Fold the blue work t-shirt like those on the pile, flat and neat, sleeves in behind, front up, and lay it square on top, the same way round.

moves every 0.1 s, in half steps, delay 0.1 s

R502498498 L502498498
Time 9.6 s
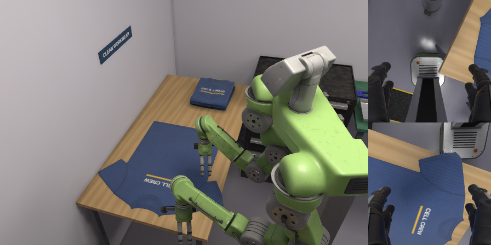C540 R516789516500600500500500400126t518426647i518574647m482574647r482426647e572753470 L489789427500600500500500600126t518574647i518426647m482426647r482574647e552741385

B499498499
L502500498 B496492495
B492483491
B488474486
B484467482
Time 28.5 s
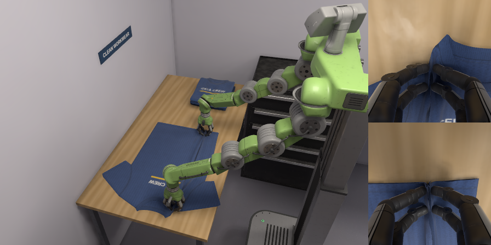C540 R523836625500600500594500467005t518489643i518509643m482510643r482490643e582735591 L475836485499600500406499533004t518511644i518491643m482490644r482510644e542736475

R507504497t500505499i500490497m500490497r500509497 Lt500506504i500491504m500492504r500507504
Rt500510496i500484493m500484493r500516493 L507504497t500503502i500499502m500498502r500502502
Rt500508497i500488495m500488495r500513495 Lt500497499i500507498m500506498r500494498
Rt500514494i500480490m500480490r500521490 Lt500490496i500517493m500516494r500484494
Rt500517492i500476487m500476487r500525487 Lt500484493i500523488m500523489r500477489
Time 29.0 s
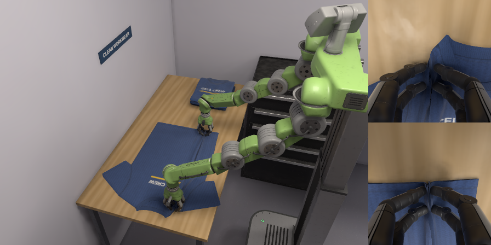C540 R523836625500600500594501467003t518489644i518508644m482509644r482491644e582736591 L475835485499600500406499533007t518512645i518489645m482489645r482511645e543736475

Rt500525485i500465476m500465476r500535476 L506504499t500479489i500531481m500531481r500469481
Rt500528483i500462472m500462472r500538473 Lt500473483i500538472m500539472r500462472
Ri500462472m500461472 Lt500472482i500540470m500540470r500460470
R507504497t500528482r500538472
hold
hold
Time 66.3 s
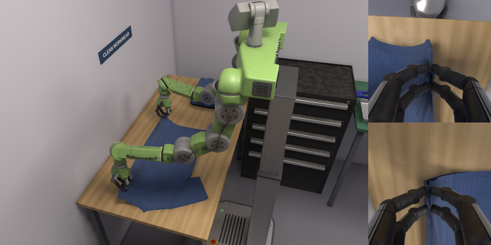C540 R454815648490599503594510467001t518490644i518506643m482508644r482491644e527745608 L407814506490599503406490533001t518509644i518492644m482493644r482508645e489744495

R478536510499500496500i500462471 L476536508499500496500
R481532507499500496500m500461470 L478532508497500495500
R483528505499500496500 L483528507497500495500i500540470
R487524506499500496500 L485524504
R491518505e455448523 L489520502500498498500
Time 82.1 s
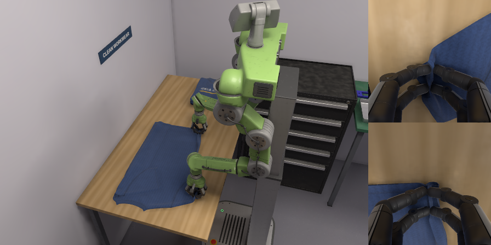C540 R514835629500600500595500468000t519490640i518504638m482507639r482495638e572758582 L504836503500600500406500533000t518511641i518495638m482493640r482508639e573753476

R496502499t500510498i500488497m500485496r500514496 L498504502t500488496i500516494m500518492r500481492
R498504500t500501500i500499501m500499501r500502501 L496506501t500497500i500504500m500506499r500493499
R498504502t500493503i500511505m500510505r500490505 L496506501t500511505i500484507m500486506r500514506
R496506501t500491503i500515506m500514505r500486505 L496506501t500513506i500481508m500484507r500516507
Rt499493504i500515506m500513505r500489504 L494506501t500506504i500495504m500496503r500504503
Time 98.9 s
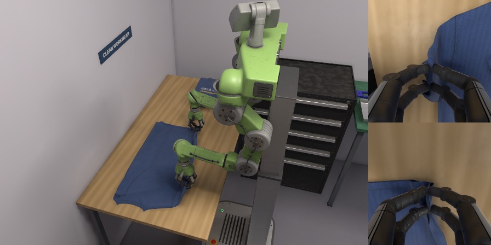C540 R509829630507600497594493467000t519491644i518505642m482507643r482493643e567757586 L489816508504600499406505532000t519509643i518494643m482492643r482507643e559754482

R487490504497500493500 L461474514498500498500
R487490504 L459474515
R485490504499500496500 L457478515498500498500
R485492504499500496500 L455480514501500496500
R485492505499500494500 L453482514
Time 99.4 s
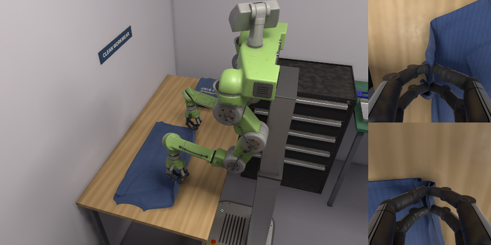C540 R505827631512599496594488468000t519491644i518505642m482507643r482493643e561756590 L478809512507600498406507532000t519509643i518494643m482492643r482507643e545754487

R485492505499500494500 L453486516500500498500
R483494505497500495500 L451490516
R485496505497500495500t500528483i500465474 L451490516498500500500
R485496505499500496500 L451494516498500500500
R485496504499500496500 L451496516500500498500
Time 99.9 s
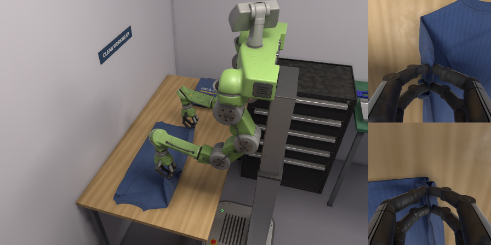C540 R501825633517598494593482468000t519491644i518505642m482508644r482493643e554754594 L464807517509600497406509532000t519509643i518494643m482492643r482507643e530753493

R485496504499500496500m500461470 L455498514500500498500
R487498504499500496500t500528482i500464473r500537472 L459500513
R489500504499500496500 L468502511
R493500503499500496500 L474504510500500500500
R496498501 L481502507
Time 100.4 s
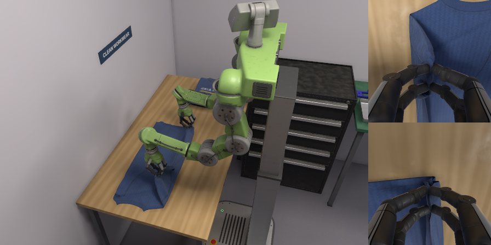C540 R497825634521597493592478468000t519491644i518506643m482508644r482494643e548752597 L453807520511599497406511532000t519509643i518494643m482492643r482507643e519752497

R498498502 L487502504
L494500501i500537473
R500498498
hold
hold
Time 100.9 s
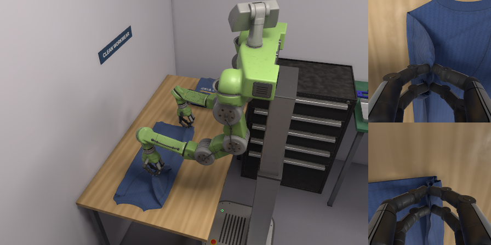C540 R497825634521597493592478468000t519491644i518506643m482508644r482494643e548752598 L451808521511599497406511532000t519510643i518494643m482492643r482507643e517752497

hold
hold
L502498498
hold
hold
R500498500500500498500e493488505 L498500500e493488503
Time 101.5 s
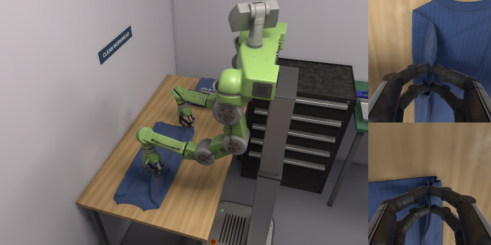C540 R497825634521597493592478468000t519491644i518506643m482508644r482494643e548752598 L451808521510599497406511532000t519510643i518494643m482492643r482507643e517752497

R498498502 L491502503e487488506
R494498501498500498500 L483502505500500500500e478492508
R494500501498500498500e491496507 L477506506e472500509
R491498505500500498500 L470506509500500498500
R489498504499500496500 L468510511
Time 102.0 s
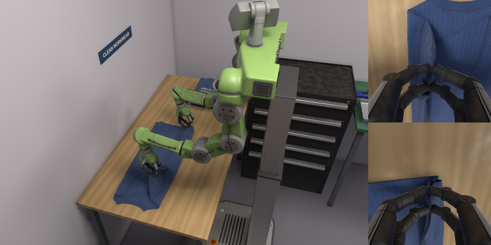C540 R495825635523597492592475468000t519491644i518506643m482508644r482494643e544750600 L445809523512599496406512532000t519510643i518494643m482492643r482507643e511750499

R489500502499500496500 L468512511
R489502502499500496500 L470516509498500500500
R491504503499500496500 L472518509
R493502503499500496500 L474518510500500500500
R494504501499500496500 L476520508
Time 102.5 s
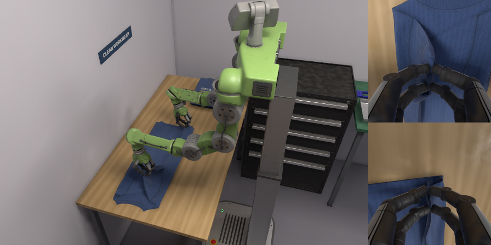C540 R492826636528596490590471469000t519491644i518506643m482508644r482494643e539748603 L437814526514599495406514532000t519510643i518494643m482492643r482507643e501748503

R494504501499500496500 L477522506500500500500
R494506501 L479524506500500498500
R494504501499500496500 L483524505
R496506501 L485524504500500500500
R496504501499500496500 L487526504
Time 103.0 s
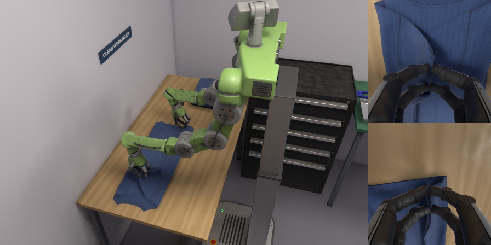C540 R490828637532594489589467469000t519491644i518506643m482508644r482494643e534747605 L431821528515599495407516532000t519509643i518494643m482492643r482507643e493746505

R500506500499500496500 L489526502500500500500
R500506500 L494526501
R500506500498500498500 L498522502500500500500m500538473
R500504500499500496500 L500520500
L500514500500500500500
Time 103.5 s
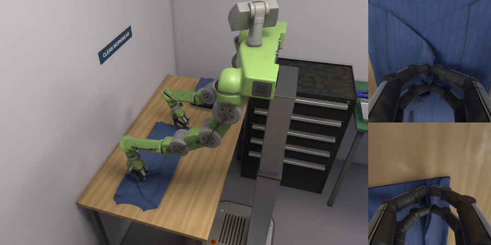C540 R489830637535593488588463470000t519491644i518506643m482508644r482494643e530745607 L429828528516598494407517532000t519509643i518494643m482492643r482507643e489744507

R502500498 L500510498r500462472
hold
hold
hold
hold
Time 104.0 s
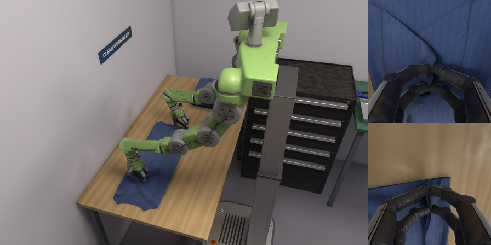C540 R489830637535593488588463470000t519491644i518506643m482508644r482494643e530745607 L428830528516598494407517532000t519509643i518494643m482493643r482508643e488744507

hold
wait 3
R498498500 L502498500
R496498501502500502500 L500498500
R494498501 L498498500
R494500501500500502500 L498496500
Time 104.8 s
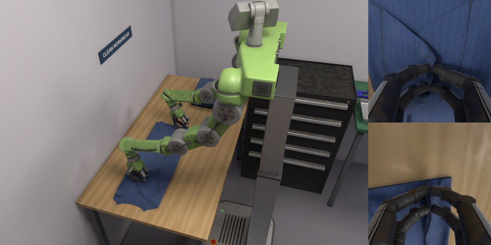C540 R488830637535593489588463469000t519491644i518506643m482508644r482494643e529745608 L428830529516598494407517532000t519509643i518494643m482493643r482508643e487744508

R492498501501498504500 L500496500
R494498501i500464473m500461470r500537473 L500498500i500536473m500537473
R496498501501500504500t500520489i500472483m500469481r500528483 L498498500t500480490i500528483m500529483r500471482
R496498499501500506500t500505498i500493497m500490495r500508497 L498498500t500496499i500507497m500508497r500492496
R498498500503500507500t500493502i500510503m500508502r500491503 L498498502502498502500t500507503i500490503m500492503r500508503
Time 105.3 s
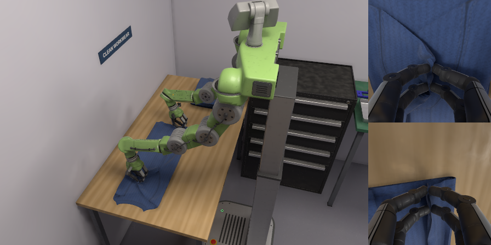C540 R486830638532594490589467470000t519491644i518506643m482508645r482493643e529745607 L427830529516598494407517532000t519510644i518494643m482492643r482508644e486743508

R498496502503500507500t500492503i500511504m500509502r500489504 L498498502501498504500t500508503i500488503m500489503r500510503
R498498500503500509500t500488503i500517504m500514502r500484504 L498498500t500512503i500483503m500485503r500515503
R496498499503500509500t500495501i500508502m500507501r500492502 L498498500502500502500t500505501i500492502m500493502r500507501
R498498500503500507500t500494500i500507500m500507500r500493500 L496498499502500502500t500505500i500494501m500494501r500507500
R498496502503500507500t500499500i500501500m500501500r500499500 L496498499501500504500t500502500i500499500m500498500r500502500
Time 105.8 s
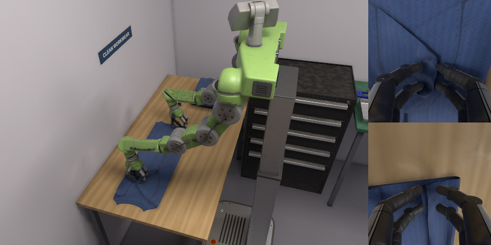C540 R484830639525596492591474469024t519480647i518520647m482520647r482480647e533747606 L426830529514599496406515532025t519520647i518479647m482480647r482520647e486743508

R498498500503500507500t500495500i500505500m500505500r500495500 L496496501t500505500i500496500m500495500r500505500
R498498500503500507500t500498500i500502500m500502500r500498500 L498498502t500502500i500498500m500498500r500502500
R496496501501500506500t500494500i500506500m500506500r500494500 L496498501502500502500t500505500i500494500m500494500r500505500
R496498501501500508500t500499500i500501500m500501500r500499500 L496498501501500504500t500502500i500498500m500498500r500502500
R496498501503500509500t500494500i500506500m500506500r500494500 L494498501t500506500i500494500m500494500r500506500
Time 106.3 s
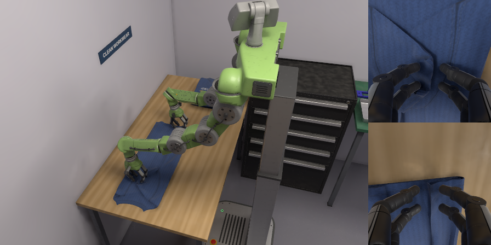C540 R483830639519598494593480469034t519474647i518525647m482525647r482475647e535749604 L424830530512599496406512532035t519525647i518475647m482475647r482525647e486743508

R496498501503500507500 L494498501502502502500t500504500
R491498503501500506500 L493498503501500504500
R489498502501500504500 L489498502501500506500
R485496504503500505500 L485498505501500506500
R483498505501500504500 L483496505503500505500
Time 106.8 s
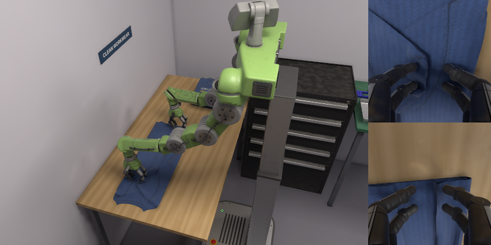C540 R480830640514599496594486468044t519470647i518530647m482530647r482470647e536749604 L421830531508600497406509532044t519530647i518470647m482470647r482530647e485742509

R481498507501500504500 L483496507503500505500
R479496506501500504500 L481498507501500506500
R481496505501500506500 L481496507501500506500
R483496505503500507500 L483496507503500507500
R485496505 L487496506503500507500
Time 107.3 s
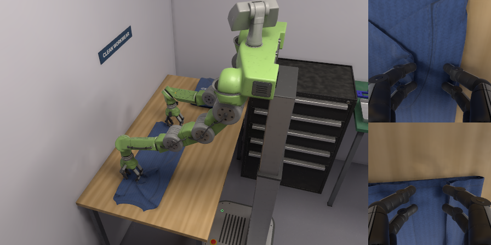C540 R474830642509599497594490468044t519470647i518530647m482530647r482470647e533748606 L415829533503600499406503533044t519530647i518470647m482470647r482530647e481739510

R487494504501500504500t500498500i500502500m500502500r500498500 L491494505501500504500t500502500i500498500m500498500r500502500
R489492502501500504500t500493500i500508500m500508500r500492500 L491490505501500504500t500508500i500492500m500492500r500508500
R491490503501500504500t500493500 L493488505
R494484501501500504500 L497484506502500502500
R496478501501500504500 L495478505
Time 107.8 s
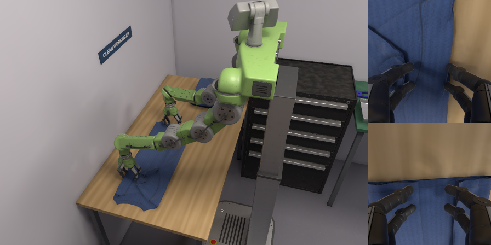C540 R470828643506600498595494468057t519464647i518536647m482536647r482464647e532748606 L411828535500600500405500532057t519537647i518464647m482464647r482536647e481738510

R494472501501500504500 L497474504500500502500
R496468501501500504500 L497468504
R496464501501500504500 L500466502502500502500
R498462500 L500464502
R498460500502500502500 L500462502
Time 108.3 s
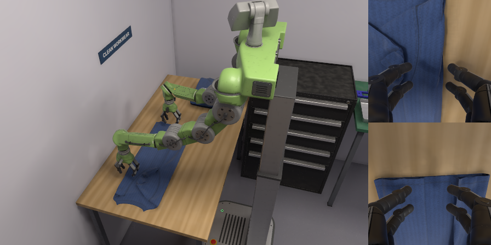C540 R468820644502600499595498468059t519463647i518538647m482538647r482462647e533747605 L410820537498600501405498532059t519538647i518462647m482462647r482538647e483739510

R498462500502500502500 L499462504500500502500
R500476500 L502476500
R502490498
hold
L502498500
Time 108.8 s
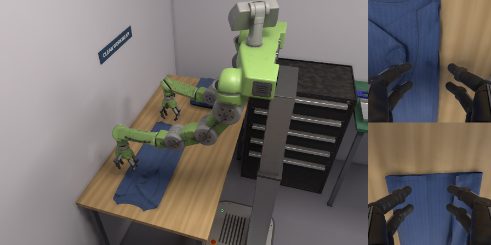C540 R468814644501600500595499468059t519463647i518538647m482538647r482462647e534746605 L410814537497600501405497533060t519538647i518462647m482462647r482538647e483739510

hold
L502498498
R502498498500500502500 L505498497500502500500t500499500i500501500m500501500r500499500
L507498495500506500500
L511498494500512500500
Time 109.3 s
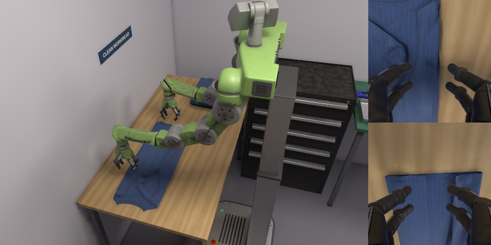C540 R468814644500600500595500468059t519463647i518538647m482538647r482462647e534746605 L410814537497600501406497534059t519537647i518462647m482463647r482538647e484739510

L516498493500518500500
L520500491500524498500
L522498490500530498500
L524500488500534500500
L525500486500536500500
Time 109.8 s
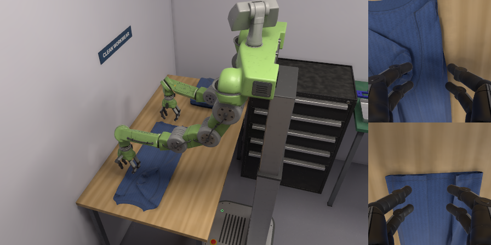C540 R468814644500600500595500468059t519463647i518538647m482538647r482462647e534746605 L414814535498600501416497554058t519537647i518463647m482463647r482537647e489743508

L527500486498536498500
L526500488498534500500
L526500488498534500500
L526500488500536498500
L526500490500536498500
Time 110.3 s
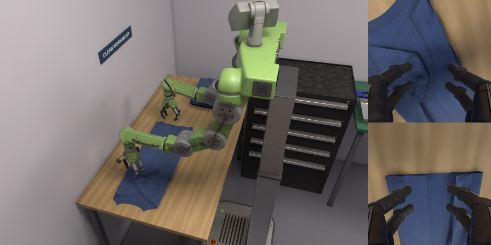C540 R468814644500600500595500468059t519463647i518538647m482538647r482462647e534746605 L421814532498600501438498579058t519537647i518463647m482463647r482537647e495746505

L524500490498536500500
L526502490498536500500
L526502490500534498500
L526500490500534498500
L524500490498536500500
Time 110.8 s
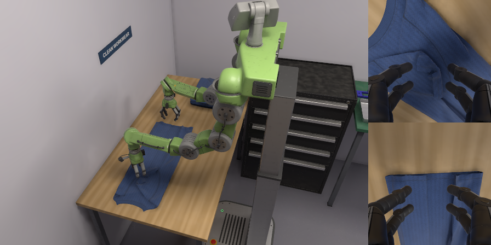C540 R468814644500600500595500468059t519463647i518538647m482538647r482462647e534746605 L428815530500600501468499595058t519537647i518463647m482463647r482537647e501748503

L524502492498536500500
L526502492500532500500
L530504493500532500500
L530504493500532500500
L532506491500532498500
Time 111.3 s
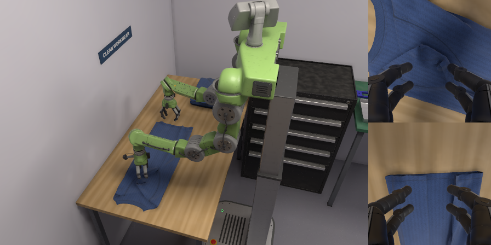C540 R468814644500600500595500468059t519463647i518538647m482538647r482462647e534746605 L434816528500600500500500600058t519537647i518463647m482463647r482537647e508750501

L530506491500532498500
L530508493500532500500
L530508493500532500500
L528510493500532500500
L525510494500532500500
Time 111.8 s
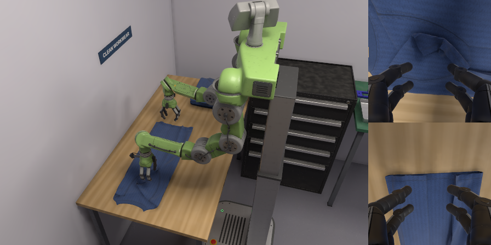C540 R468814644500600500595500468059t519463647i518538647m482538647r482462647e534746605 L442818526500600501531499595058t519537647i518463647m482463647r482537647e515752498

L523510496500532500500
L519512495500532500500
L513512494500530500500
L511512496500528500500
L507512497500522500500
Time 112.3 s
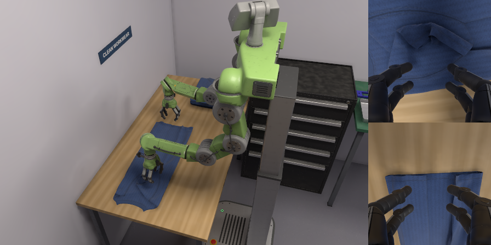C540 R468814644500600500595500468059t519463647i518538647m482538647r482462647e534746605 L447821525500600500558500582058t519537647i518463647m482463647r482537647e519753497

L505514497500512500500
L503516496500506500500
L503518496500504500500
L502520498500506500500
L504522499
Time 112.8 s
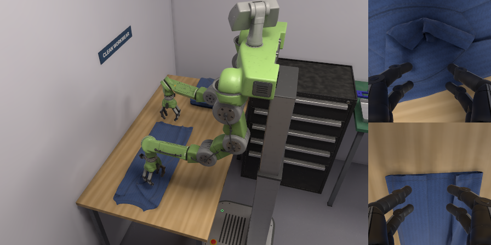C540 R468814644500600500595500468059t519463647i518538647m482538647r482462647e534746605 L448826525501600500566500575058t519537647i518463647m482463647r482537647e519754497

L504520499502504500500
L502516498502504502500
L500512498500504502500
L502510498
L502506498500502500500
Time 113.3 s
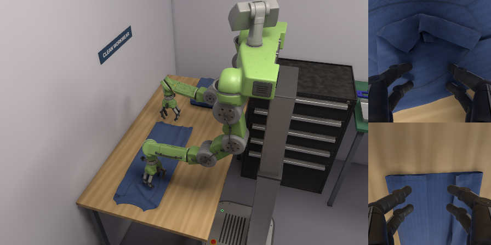C540 R468814644500600500595500468059t519463647i518538647m482538647r482462647e534746605 L448831525500600500569500573058t519537647i518463647m482463647r482537647e519755497

hold
hold
hold
L498498502
L495498505
L493500507
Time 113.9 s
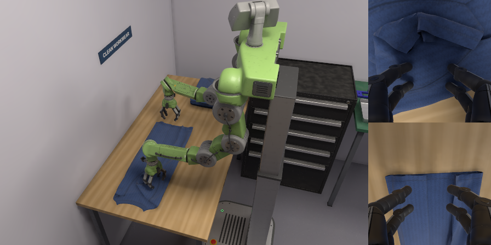C540 R468814644500600500595500468059t519463647i518538647m482538647r482462647e534746605 L447831525500600500569500572058t519537647i518463647m482463647r482537647e518754497

L490502508
L485500514
L483500515
L481498517
L483498517
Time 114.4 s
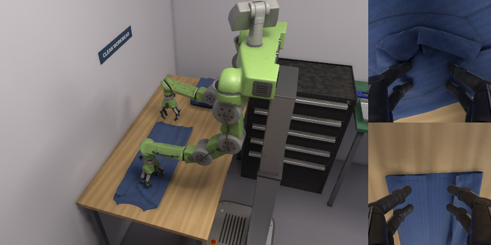C540 R468814644500600500595500468059t519463647i518538647m482538647r482462647e534746605 L443832528500600500569500572058t519537647i518463647m482463647r482537647e513753500

L485498518
L483498517
L481498517
L483498517
L483498517
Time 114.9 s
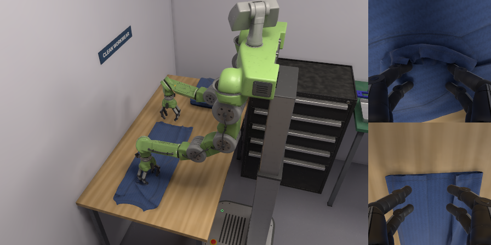C540 R468814644500600500595500468059t519463647i518538647m482538647r482462647e534746605 L438832534500600500569500572058t519537647i518463647m482463647r482537647e506751504

L483498515
L483498517
L483498517
L483498517
L483498515
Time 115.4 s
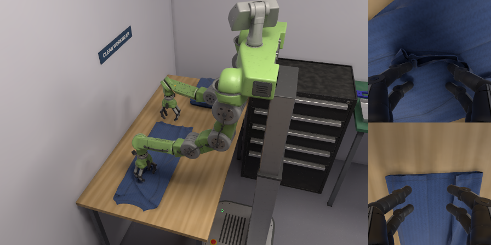C540 R468814644500600500595500468059t519463647i518538647m482538647r482462647e534746605 L433832539501600500569500572058t519537647i518463647m482463647r482537647e500749508

L481498517
L483498517
L485498514
L490498510
L492498509
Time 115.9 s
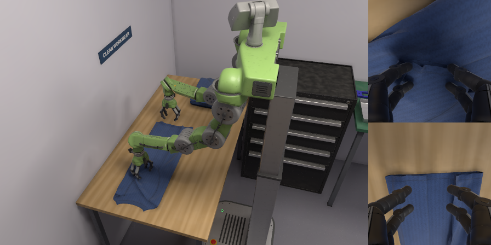C540 R468814644500600500595500468059t519463647i518538647m482538647r482462647e534746605 L428832543501600500569500572058t519537647i518463647m482463647r482537647e494745511

L495498505
hold
hold
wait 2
R504498499500504500500 L500498502t500501500i500499500m500499500r500501500
R507498497500508500500 L495498505500498502500
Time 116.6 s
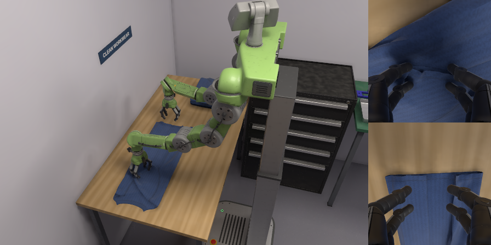C540 R468814644500600500595500467059t519463647i518538647m482538647r482462647e534746605 L427832544500600500569500572058t519537647i518463647m482463647r482537647e493745512

R511500496500514500500 L492496509
R513500496500518500500 L492496511
R515498495502522500500 L490494512
R517498495502526500500 L490496510
R517498495500526500500 L488494508
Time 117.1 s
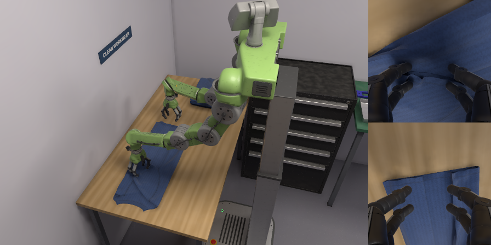C540 R471814643500600500588500452059t519463647i518538647m482538647r482462647e538748603 L424831548500600500568500573059t519538647i518462647m482462647r482538647e489742515

R517498495500526500500 L489492504500498500500
R516498493500526500500 L492488501502494500500
R518502491500526500500 L494486499502492500500
R517502493500526500500 L494482499500490500500
R517502493500526500500 L494478499500490500500
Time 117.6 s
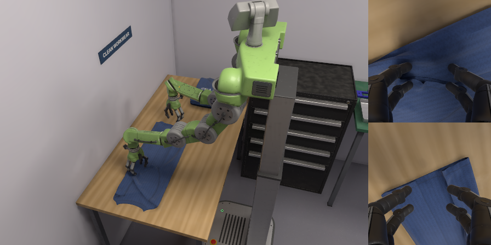C540 R475814642500600500573500432059t519463647i518538647m482538647r482462647e542750601 L421829549500600500565500576059t519538647i518462647m482462647r482538647e486739516

R517502493500528500500 L494476497500492500500
R517504493500528498500 L494474497500492500500
R517504493500526500500 L492474499500488500500
R517504493500526500500 L492476499500484500500
R519504493500526500500 L492476497500478500500
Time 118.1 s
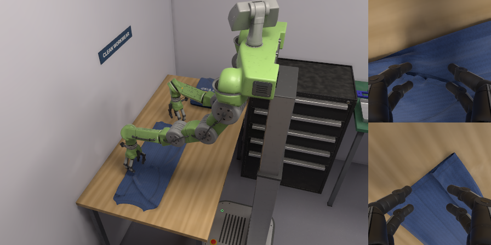C540 R479815640500600500553500415059t519463647i518538647m482538647r482462647e546753599 L419823549500600500557500582059t519538647i518462647m482462647r482538647e485738516

R517504493500526500500 L491478492500472500500
R517502493500528500500 L490478488500470500500
R519504493500528500500 L488476486500468500500
R517504495500526500500 L489476484500468500500
R519504493500526500500 L487476481500468500500
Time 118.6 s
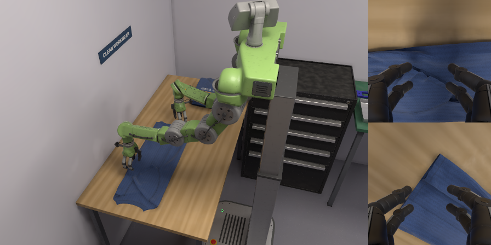C540 R484817639500600500530500405059t519463647i518538647m482538647r482462647e550755597 L415817547500600500532500595059t519538647i518462647m482462647r482538647e484736514

R519502493500528500500 L488478478500468500500
R519504493500528500500 L486476473500468500500
R517506493500526500500 L487476471500468500500
R517506493500526500500 L485476469500468500500
R519504493500528500500 L485476467500468500500
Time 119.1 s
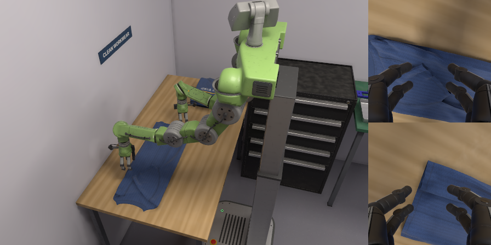C540 R489818638500600500504500400059t519463647i518538647m482538647r482462647e554756594 L411811540500600500502500600059t519538647i518462647m482462647r482538647e482735511

R521504494500528500500 L484474465500468500500
R519504493500526500500 L484474465500470500500
R519506493500526500500 L484474463500470500500
R517504495500524500500 L486478465498472500500
R515504495500520500500 L487480469498476500500
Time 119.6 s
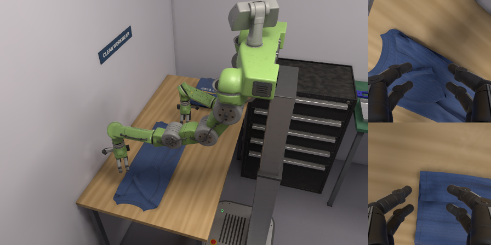C540 R494820636500600500479500402059t519463647i518538647m482538647r482462647e558758592 L406804531499600500473499596059t519538647i518462647m482462647r482538647e480734507

R513504496500516500500 L490484476500482500500
R509502497500510500500 L495490483500488500500
R504500499500506500500 L498494489500494500500
hold
hold
